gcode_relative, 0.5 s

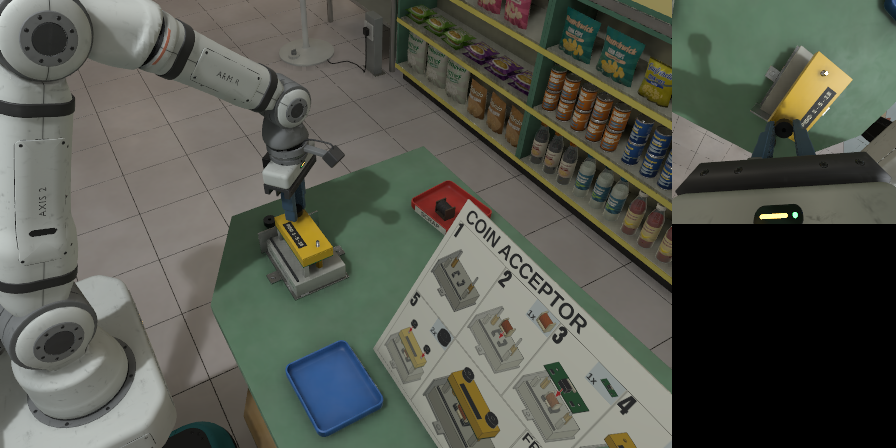R 487 86 105, 0 0 -100, -78 -62 0, 25. Base. Camera 195 -640 807, 33 64 -69, 87 -49 -4

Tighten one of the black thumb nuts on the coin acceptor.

G91 G1 X0.1 Y0.0 Z0.0 A0.2 B0.4 C-55.8 S18.8
